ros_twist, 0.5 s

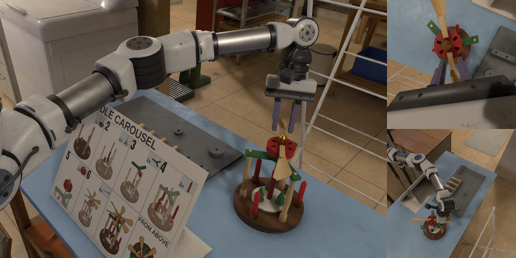R 860 -141 233, -24 -17 -96, -57 82 0, 28. Base. Camera 199 -473 685, 60 57 -56, 71 -70 5

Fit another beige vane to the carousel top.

twist: {linear: {x: -0.042, y: 0.114, z: -0.004}, angular: {x: 0.04, y: -0.02, z: 1.06}}
gripper: {position: 0.028}
cmd_vel: {linear: {x: 0.000, y: 0.000}, angular: {z: 0.000}}
